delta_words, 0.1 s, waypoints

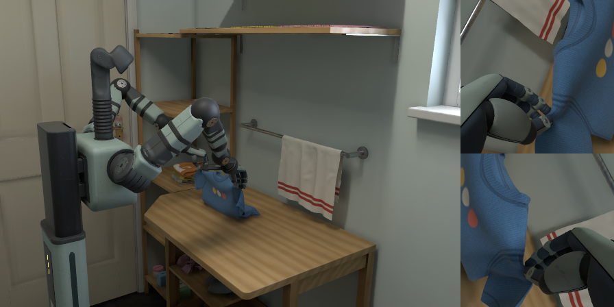R 40 568 1669, 20 97 11, 45 -19 87, 0, tips 13 38 102, 17 49 105, 4 46 105, -11 43 102. L -116 564 1893, 18 98 12, -98 19 -10, 0, tips 14 -35 102, 19 -47 105, 3 -46 104, -11 -42 102. Base. Camera 726, 0 25 97, 100 -1 0

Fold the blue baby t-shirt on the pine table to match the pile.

R left 19 down 21 near 13 tipaway 0t501513494i500488495m500495498r500500500 L left 19 down 21 near 13 tipaway 0t501486494i498512495m501504498r500499500 B500499501
